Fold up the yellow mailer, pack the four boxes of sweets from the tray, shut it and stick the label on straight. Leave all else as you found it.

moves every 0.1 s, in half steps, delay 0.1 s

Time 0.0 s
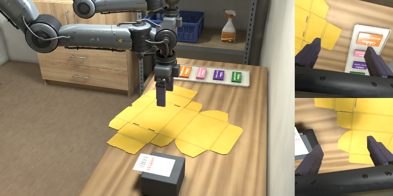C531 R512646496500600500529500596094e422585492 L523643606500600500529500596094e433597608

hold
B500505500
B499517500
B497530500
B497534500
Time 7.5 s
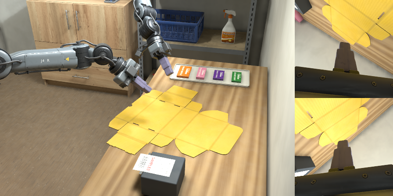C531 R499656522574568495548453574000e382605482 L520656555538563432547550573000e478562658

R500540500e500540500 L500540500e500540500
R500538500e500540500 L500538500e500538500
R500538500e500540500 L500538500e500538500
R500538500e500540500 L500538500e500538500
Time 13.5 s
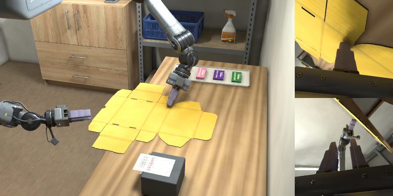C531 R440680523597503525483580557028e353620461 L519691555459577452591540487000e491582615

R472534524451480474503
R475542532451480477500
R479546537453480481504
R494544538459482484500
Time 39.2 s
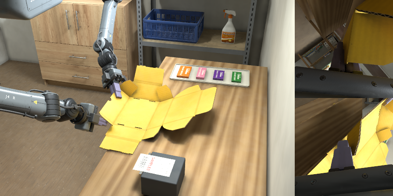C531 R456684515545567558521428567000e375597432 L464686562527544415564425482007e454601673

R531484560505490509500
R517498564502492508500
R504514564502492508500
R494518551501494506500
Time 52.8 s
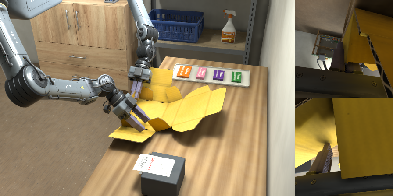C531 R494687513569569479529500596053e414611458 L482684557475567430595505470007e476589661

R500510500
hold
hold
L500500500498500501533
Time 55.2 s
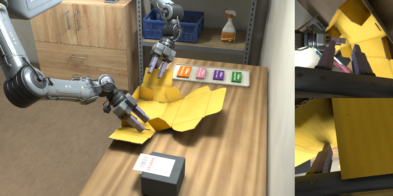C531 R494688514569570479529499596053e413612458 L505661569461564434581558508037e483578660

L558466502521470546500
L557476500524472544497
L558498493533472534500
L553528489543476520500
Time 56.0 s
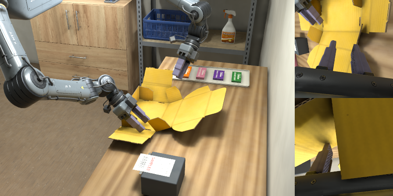C531 R494688514569570479529499596053e413612458 L528666565459579455541561568034e494575621

L510548494525502488500e488514433
Le497506481
hold
hold
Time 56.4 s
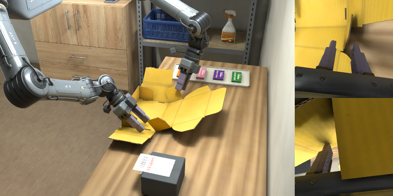C531 R494688514569570479529500596053e413612458 L531677563466590473546541579034e492577605

L489518497505500497500
L481532495509496495500
L477536492507496496500
L481530495506496494500
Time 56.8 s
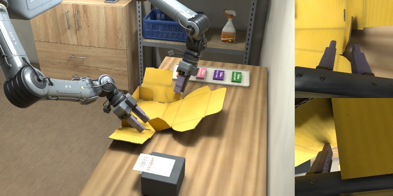C531 R494688514569570479529499596053e413612458 L529680563468592476546537581034e492579607

L488520495
hold
hold
L498500501500500500466
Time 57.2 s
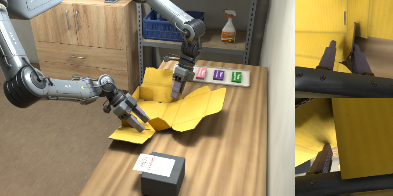C531 R494688514569570479529499596053e413612457 L526685562471593478545534583034e491581609

hold
hold
hold
hold
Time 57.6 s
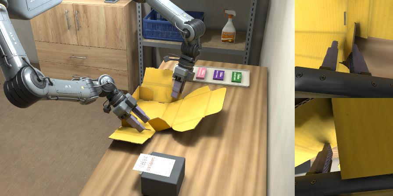C531 R494688514569570479529499596053e413612457 L526685562471593478545534582020e491581609

hold
hold
hold
L495500498511492491500
L491498496523486483500
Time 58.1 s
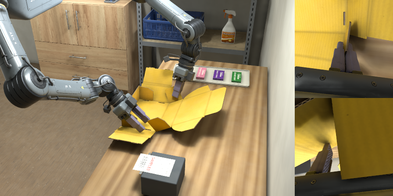C531 R494688514569570479529499596053e413612457 L526685562471593478545534583006e491581609

L488496495521484477500e506488547
L486496496515484473500
L485496497511484471500
L483496498509486470500
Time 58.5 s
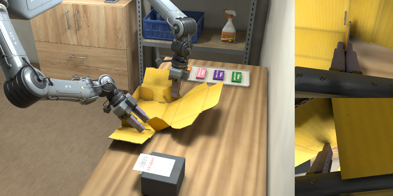C531 R494688514569570479529499596053e413612457 L525684561491599490539513591006e493579620

L483498498506488469500
L481498499500490468500
L480500502495494466500
L480500502490498466500
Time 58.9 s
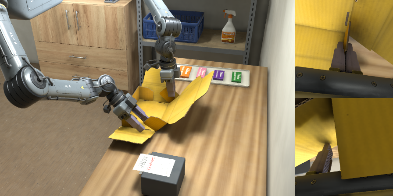C531 R494688514569570480529499596053e413612457 L522683561517598494531500595006e492580628

L481502503489500467500e489506545
L480504504488502466500e488504541
L479504503488502466500e489506534
R499508498498502497464 L479506503489502467500e492504523
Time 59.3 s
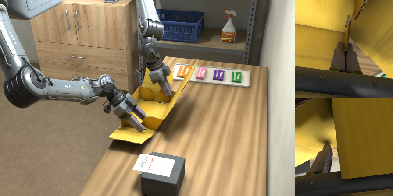C531 R494688514569570480529499596052e413612457 L519682562543589487530500596006e490581638

L483506503491502475500
L487506501494500481500
L488506500496500484500
L489506501496502484500
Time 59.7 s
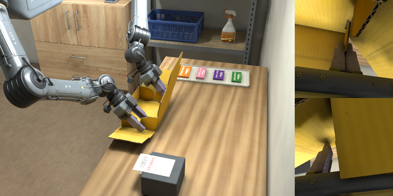C531 R494688514569570480529499596053e413612457 L517683563559578481530500596006e489582641

L489506501495502487500
L489506501496502489500e503502485
L491504500497502490500e500508488
L494504501498500492500e500506491
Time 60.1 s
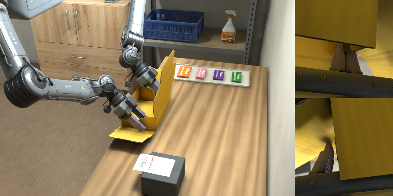C531 R494688514569569479529499596039e413612457 L515683563569569479530500596006e490581637

L496504500e500506491
L496504500498502497500e499506494
R501508497 Le497508495
R503508498 L494504501500500496500e497508495
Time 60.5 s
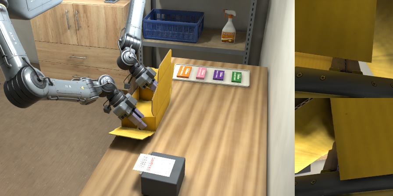C531 R494688514569569479529499596017e413612457 L515683563572566478530500596006e490582637

hold
hold
hold
hold
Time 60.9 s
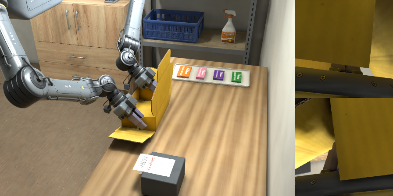C531 R494688514569570480529499596017e413612458 L514683564573564478529500596006e489583636

R503508498496500497492
R503508498496500497492
R503508498498502497484
hold
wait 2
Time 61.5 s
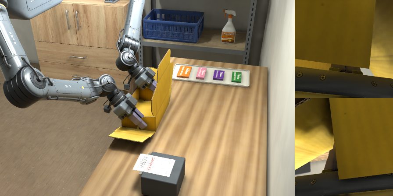C531 R495688514569570480529499596008e413612458 L514683564574564478529500596006e489583636

hold
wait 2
L499500498500500500500
hold
R500510491498500497500
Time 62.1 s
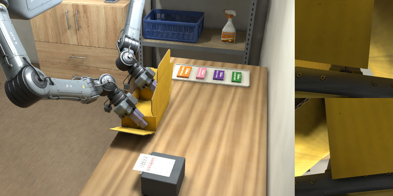C531 R495688514569570479530500596007e414612458 L514683564574564478529499596006e489583636

hold
L497502499500500500520
hold
hold
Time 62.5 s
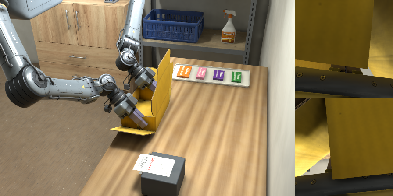C531 R495688514569569479529500596007e414612458 L514683564574564478529499596006e489583636

R501510493
hold
hold
L497492502
L486476503498502501500e499492519
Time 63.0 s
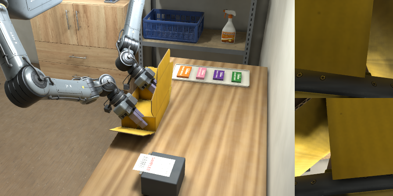C531 R495688514569569479529500596007e414612458 L514683563574564478529499596026e489583636

L478464505e496490530
L474456507e498488529
L480452513497500506489
L496444530488498520500e469472609
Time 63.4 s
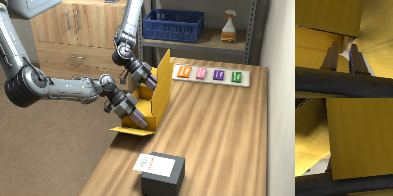C531 R495688514569569479529500596007e414612458 L510676565573564477530500595026e489581641

L509434545481498531481e446462642
L515426560474500540500e436440641
L514422570471500546482e434422624
L510450579466504546500e426430605
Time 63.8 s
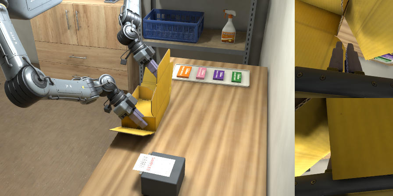C531 R495688514569569479529500596007e414612458 L511662574558575468527519594004e479572668

L506496586463508541500
L505542587463512532500
L503574579465516519500
L501566555475512509500
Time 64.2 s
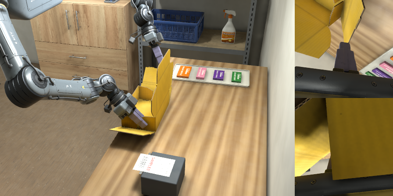C531 R495688514569569479529500596007e414612458 L513659592532577446522550584000e464563686

L496530523
hold
L499502498500500500500
L500502500
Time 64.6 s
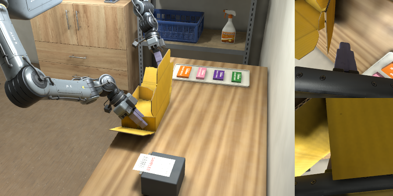C531 R495688514569569479530500596007e414612458 L513668599526572436524560577000e462565688

hold
L494514485
L486538462498498501500
L480532443503496496500
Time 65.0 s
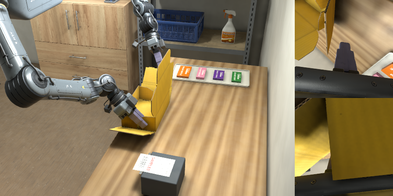C531 R495688514569569479530500596007e414612458 L512669598526572436524560577000e463566687

L478502436510494490500e525514475
L479478434517494486500
L481474433522494486510
L481478437525496484500
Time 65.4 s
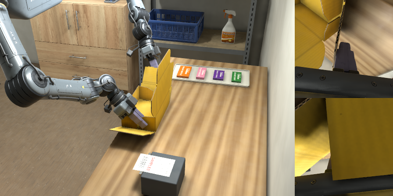C531 R495688514569569479530500596007e414612458 L508671584533574442525553581000e468570681

L484484447526496481540
L486498455520494482540e536524450
L488510458513496486540
L489520460497498495540
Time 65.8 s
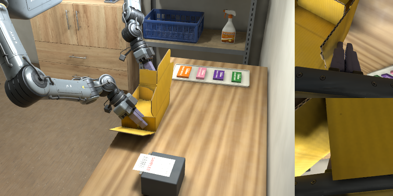C531 R495688514569569479530500596007e414612458 L504668572545578456527535590015e476575671

L491528459479498503532
L493530467468500509500
L497524481465500510497
L500518491
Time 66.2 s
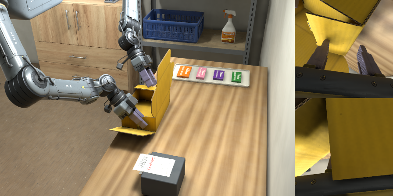C531 R495688514569569479530500595007e414612458 L503672565547574451526541587060e477581666

L500516496502500499489
L502514495519500494500e518502474
L502512495530500492486e525500463
L503512496534500490500e524504461
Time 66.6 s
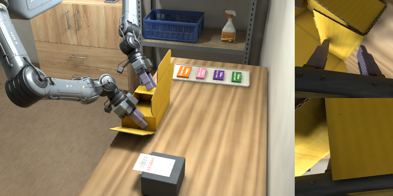C531 R495688514569569478530500595007e414612458 L502677563545572447525547585060e477583665

L502514499535500490487e522508458
L500512496535502490500e520512454
L501514497535500490500e517518449
L503520498534500490500e512526448
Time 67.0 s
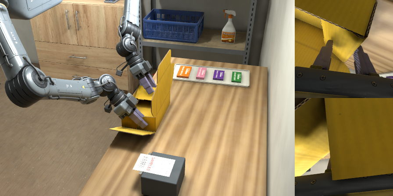C531 R495688514569569479530500595007e414612458 L503678563551579466528522593046e481585656

L506526499532500491494e504534450
L512538500528500493500e501534452
L516552496520500496490
L516546500511500496483
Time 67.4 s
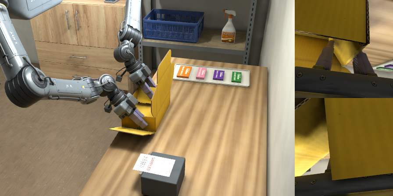C531 R495688514569569479530500595007e414612458 L504682563556581483529500596041e483591646

L506528499503500498490
L501512502500500500490
L500506504500500500490
L500504504500498500491
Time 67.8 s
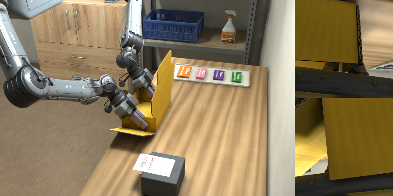C531 R495688513569570479530499595007e413612457 L507689565558581489530492595018e483592643

L501502506500498500492
L502500508502498499493
L502502508503498498493
L502502508505498497493
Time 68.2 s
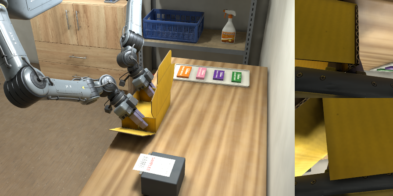C531 R495688513569569479530499595007e413612458 L507688565557581487530495595014e483591644

hold
L504506507
L505514509
L505520509
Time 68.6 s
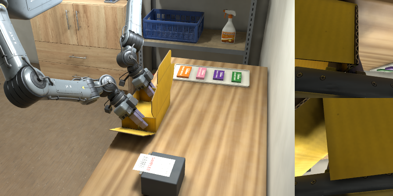C531 R495688513569569479530499595007e413612458 L507689565557581486530496595014e483590645

L505526509
L505528509
hold
hold
R497500499500500500500 L497500499500500500500
